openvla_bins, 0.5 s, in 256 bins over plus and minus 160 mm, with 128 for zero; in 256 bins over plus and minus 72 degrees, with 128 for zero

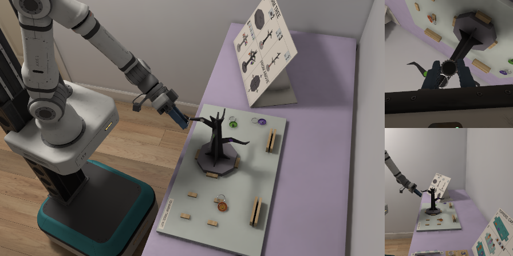R -27 -15 1234, 67 74 11, 13 -26 96, 30. Base. Camera 1915, -6 -63 -78

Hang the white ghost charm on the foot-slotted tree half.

128 128 128 128 128 128 106 128 128 128
